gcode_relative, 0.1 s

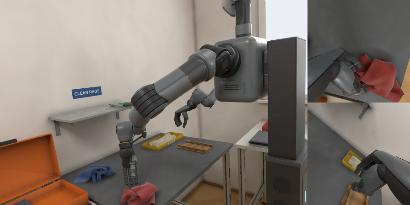R 475 -89 183, 10 0 -99, 99 8 10, 22, tips 17 27 124, 25 66 125, 6 66 125, -14 66 121. L 385 392 63, -63 46 -62, -49 38 78, 46, tips 16 -16 124, 26 -78 125, 6 -78 124, -15 -78 121. Base. Camera -297 928 502, 69 -71 -13, -72 -69 -8

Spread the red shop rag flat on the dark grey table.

T1 G91 G1 X-0.1 Y-0.2 Z-0.3
T2 G91 G1 X-1.2 Y-0.2 Z0.5 A-1.1 B-1.1 C0.5 S38.6
T2 M100 (thumb) -0.1 -5.0 -1.0
T2 M100 (index) -0.3 5.0 0.0
T2 M100 (middle) 0.0 5.1 0.1
T2 M100 (ring) -0.4 5.1 0.1
